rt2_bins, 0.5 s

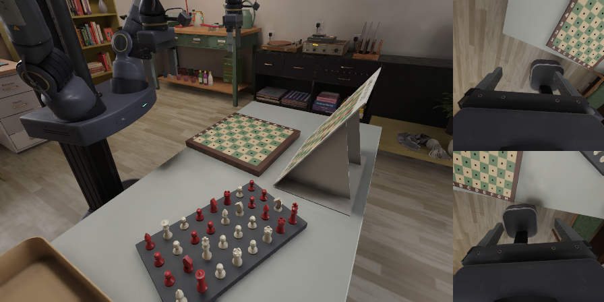R 421 -145 281, 0 0 -100, 0 -100 0, 110. L 504 309 289, 0 0 -100, 0 -100 0, 110. Base. Camera 791 -744 468, -25 80 -55, 96 29 -2

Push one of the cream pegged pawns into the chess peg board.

0 128 128 128 128 128 128 0 128 128 128 128 128 128 0 178 104 173
